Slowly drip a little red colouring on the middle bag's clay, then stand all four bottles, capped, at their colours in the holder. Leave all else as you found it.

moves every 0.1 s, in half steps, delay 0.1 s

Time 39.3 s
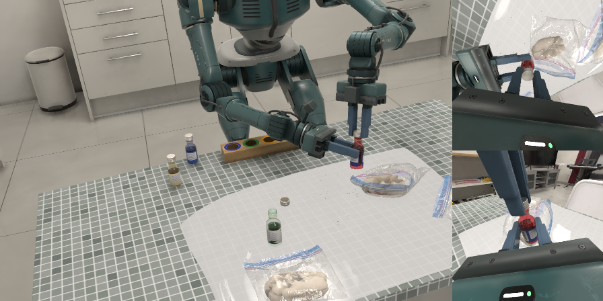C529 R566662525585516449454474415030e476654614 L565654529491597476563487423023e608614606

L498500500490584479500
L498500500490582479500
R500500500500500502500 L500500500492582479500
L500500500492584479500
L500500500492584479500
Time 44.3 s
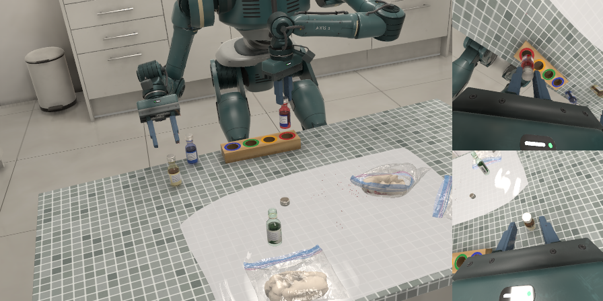C529 R444658552518567428403500476047e436659657 L526652586500600500423499436023e599606600

hold
hold
hold
hold
hold
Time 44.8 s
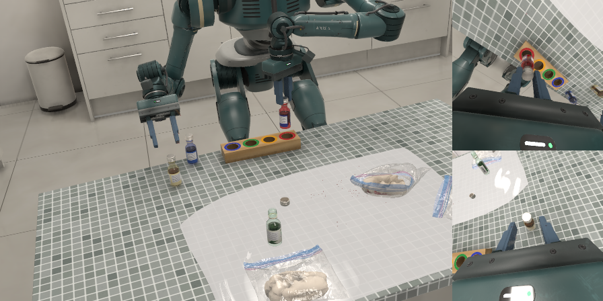C529 R444658552518567428403500476047e436659657 L526652586500600500423499436023e599606600

R501506494 L502504500
R505512489502500502500 L502510500
R508522481 L504518502
R507528475 L504524502500500498500
R507530475500498500500 L502526500
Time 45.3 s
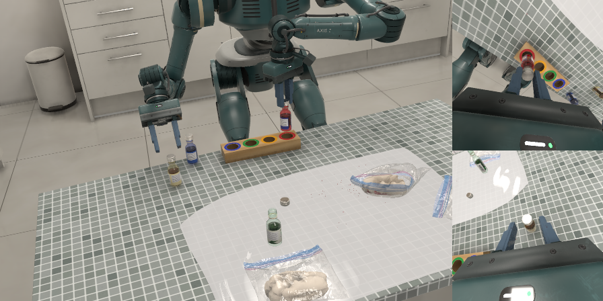C529 R445661549517567428403499476047e436659655 L526655586500600500423500436023e600607601

R508526477 L500524500
R506518483 L500524500
R503512492 L502526500
R500506496 L500528500
L500528500
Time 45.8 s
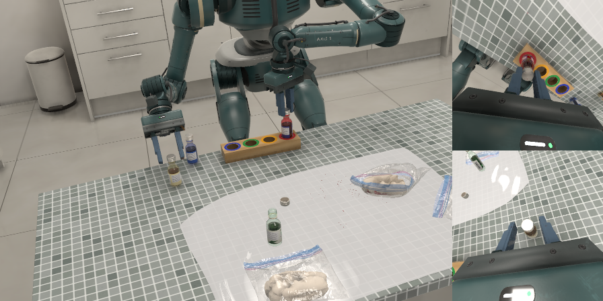C529 R447666544518567428403499475047e438660653 L527662586500600499423500436023e600611602

L500522498
R500498500500500500460 L500516500500500500519
R500498500500500500460
R500500500500500500460
R500500500500500500466
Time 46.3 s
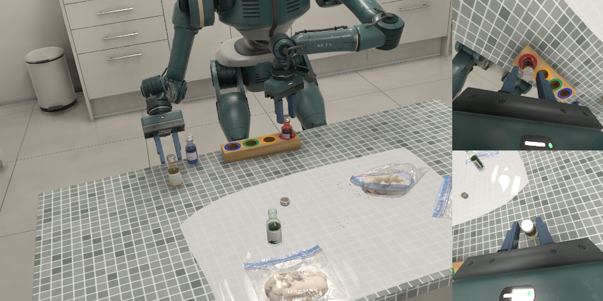C529 R447666544518567428403499475029e438660653 L526667586500600500423500436041e600613603

hold
hold
R500498502 L500498500
R502490502 L500488498
R508478501500498500500 L497476494500498502500
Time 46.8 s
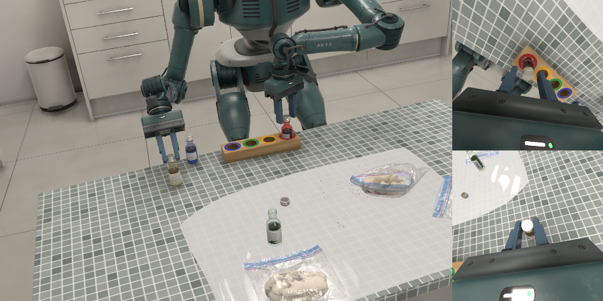C529 R447666544518568428403499475023e438660653 L527666586500600499423500436042e600613602

R528466501500490500500e500500482 L490458481497490510500
R553460502500482500500 L482446460494480519497
R581464507500472498500 L471440433491468531500
R604470513500464498500 L462438412490460541500
R617476519500458500500 L463436401491454547500
